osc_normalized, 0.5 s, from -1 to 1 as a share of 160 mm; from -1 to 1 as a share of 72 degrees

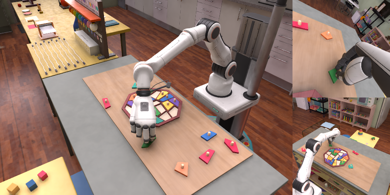R 728 192 41, 1 0 -100, 51 86 0, 3, tips 21 52 176, 34 76 178, 9 78 178, -14 57 93, -30 56 84. Base. Camera 1097 796 797, -41 -69 -60, -85 52 -1

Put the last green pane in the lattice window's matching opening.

[0.001, -0.003, 0.044, 0.000, 0.000, 0.000, 1.00, 0.000, 0.000, 0.000, 0.000, 0.000, 0.000, 0.000, -0.002, -0.006, 0.001, 0.006, -0.027, -0.003, 0.002, -0.024, 0.000, 0.000, 0.000]
